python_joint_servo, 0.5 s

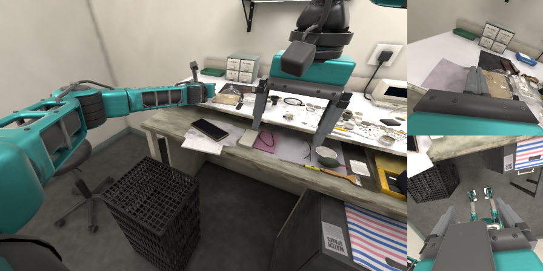R joints 113 9 -89 85 -67 96 -102, 409 28 1049, 0 0 -100, 0 -100 0, 94. L joints 80 45 -89 71 7 -37 -88, 743 354 960, 95 18 -24, 21 -97 11, 2. Torso joints 128. Camera 117 42 1218, 71 38 -59, 48 -88 0
right.servo_j([1.978, 0.153, -1.551, 1.481, -1.175, 1.684, -1.786])
right.gripper.move(0.094)
left.servo_j([1.390, 0.784, -1.555, 1.237, 0.123, -0.642, -1.540])
left.gripper.move(0.002)
torso.move(0.128)

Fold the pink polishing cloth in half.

left.servo_j([1.238, 0.882, -1.318, 1.181, 0.107, -0.425, -1.177])
left.gripper.move(0.005)
